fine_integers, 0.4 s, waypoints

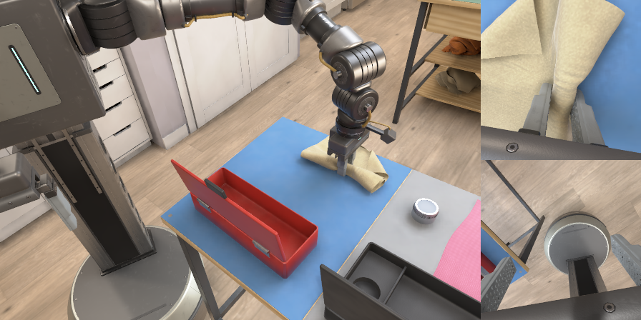R 455 36 1077, 0 0 -100, 0 -100 0, 110. L 358 675 814, 0 0 -100, 37 -93 0, 22. Base. Camera 846 236 1444, -70 23 -67, 41 91 -11
45466,3577,107737,-31409,-5,-8,11000,35849,67495,81412,-30839,-5843,2,2247,0,0,0

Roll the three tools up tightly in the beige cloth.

45537,3697,107716,-31422,-5,-7,11000,35583,68222,81222,-30863,-5833,24,997,-2,0,10
